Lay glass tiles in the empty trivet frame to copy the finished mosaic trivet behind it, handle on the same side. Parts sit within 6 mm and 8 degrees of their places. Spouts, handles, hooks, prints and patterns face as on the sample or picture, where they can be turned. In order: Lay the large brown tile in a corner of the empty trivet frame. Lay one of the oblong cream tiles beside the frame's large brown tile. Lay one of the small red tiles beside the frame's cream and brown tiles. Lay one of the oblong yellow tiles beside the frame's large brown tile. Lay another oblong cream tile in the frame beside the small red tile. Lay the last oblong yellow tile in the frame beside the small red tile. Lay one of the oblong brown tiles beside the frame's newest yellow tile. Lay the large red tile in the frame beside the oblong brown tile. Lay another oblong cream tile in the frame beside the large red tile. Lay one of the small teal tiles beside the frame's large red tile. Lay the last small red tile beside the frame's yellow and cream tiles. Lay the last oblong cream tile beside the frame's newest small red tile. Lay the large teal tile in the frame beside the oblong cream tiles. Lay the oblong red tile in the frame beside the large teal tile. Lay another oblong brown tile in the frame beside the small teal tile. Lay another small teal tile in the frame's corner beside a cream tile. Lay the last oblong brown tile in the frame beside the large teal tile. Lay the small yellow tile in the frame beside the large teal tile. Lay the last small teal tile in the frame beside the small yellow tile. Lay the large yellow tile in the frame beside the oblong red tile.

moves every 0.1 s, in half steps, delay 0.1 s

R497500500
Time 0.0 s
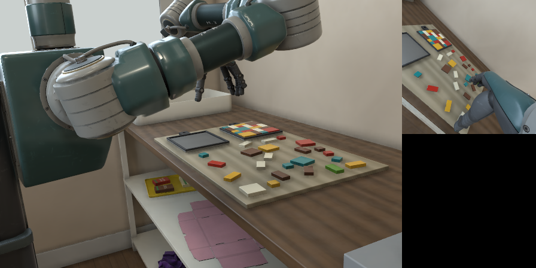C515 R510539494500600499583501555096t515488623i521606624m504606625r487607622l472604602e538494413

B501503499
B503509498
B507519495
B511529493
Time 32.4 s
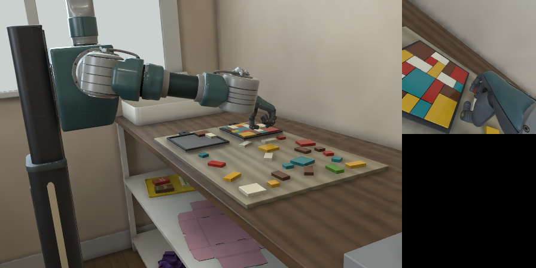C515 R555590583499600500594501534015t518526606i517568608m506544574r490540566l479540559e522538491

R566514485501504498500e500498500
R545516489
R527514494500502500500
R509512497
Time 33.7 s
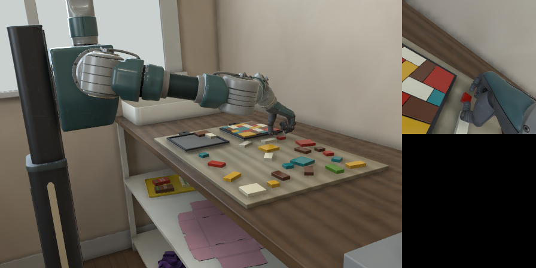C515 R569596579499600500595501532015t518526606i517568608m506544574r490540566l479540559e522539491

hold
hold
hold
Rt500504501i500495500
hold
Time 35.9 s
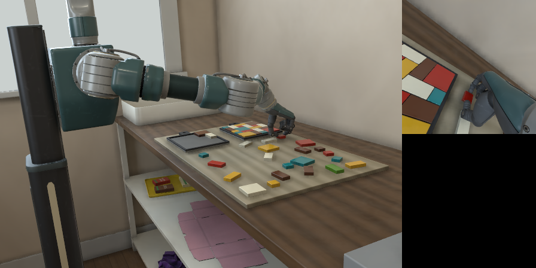C515 R568596579499600499595501532010t518528607i518564608m506544564r490541557l478542552e522539491

R424466516500498500500
R403472522500496500500e501492503
R390480524500496500500e499496510
R385486526500496500500e496500520
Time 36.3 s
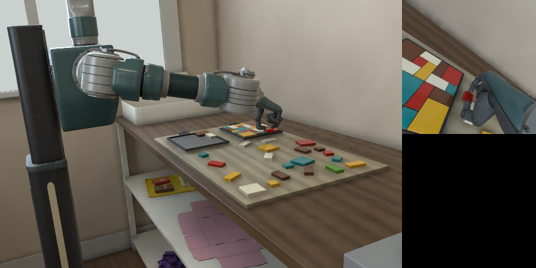C515 R555590582499600499594501533011t518528607i518564608m506545563r490543556l478542551e522538490

R380492527500496500500e493506527
R381496525500496500500e492508533
R381498525500496500500e487512540
R383500526499496502500e486510546
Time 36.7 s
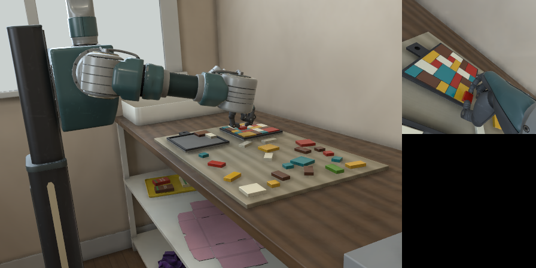C515 R532587587500600500594500535011t518528607i518564608m506545563r490543556l478542551e521538495

R385504526499496502500
R392506524499496502500
R407510521500496500500
R426512516
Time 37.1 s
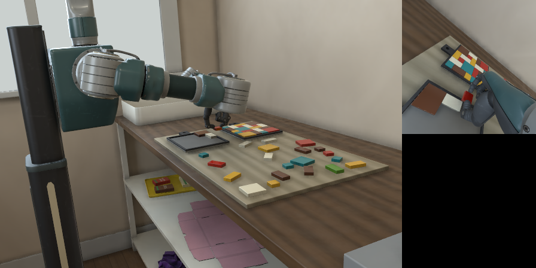C515 R509588592499600500593500538011t518528607i518564608m506545563r490543556l478542551e518541505

R451512510500498500500
R471512506
R487508502
hold
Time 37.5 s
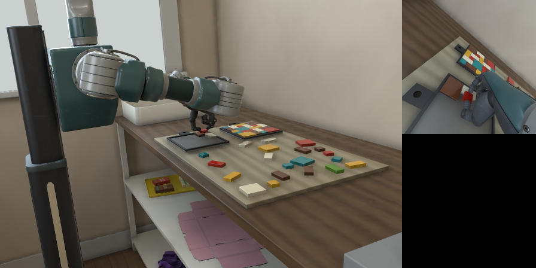C515 R498590595500600501592500539011t518528607i518564608m506545563r490543556l478542551e514544511

hold
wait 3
R500500500
hold
hold
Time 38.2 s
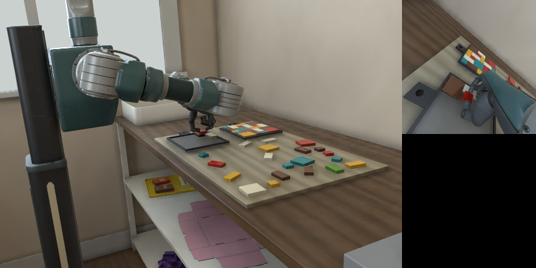C515 R498591595500600500592500539011t518528607i518564608m506545563r490543556l478542551e514544511

R498500499
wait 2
R496504499
R496508499502502501500
R497514501
R497518501502500501500
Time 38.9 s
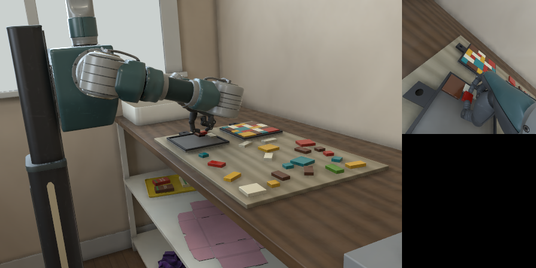C515 R498592594499600501592500539011t518528607i518564608m506545563r490543556l478542551e514545511

R499514504
R501506504
hold
R497500501
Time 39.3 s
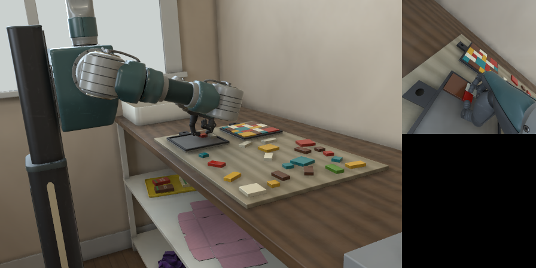C515 R498594595499600502592500539011t518528607i518564608m506545563r490543556l478542551e514547510

hold
hold
Rt500504498i500496498
Rt500501500i500499500
Rt500499500i500501500
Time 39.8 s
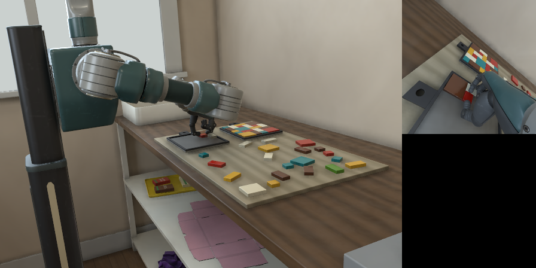C515 R498594595499600502592500539011t518528607i518564608m506545563r490543556l478542551e514547510

Rt500498500i500502500
hold
Rt500499500i500502500m500499504r500499502l500499501
Rm500499505l500500503
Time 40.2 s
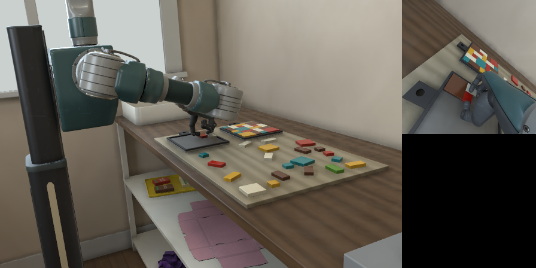C515 R498594595499600502592500539013t518527607i518566608m506545563r490543556l478542551e514547510

Rt500501500m500499505
Rr500500502l500500502
hold
Rr500500502
R498498499t499498500i499502500l501499501
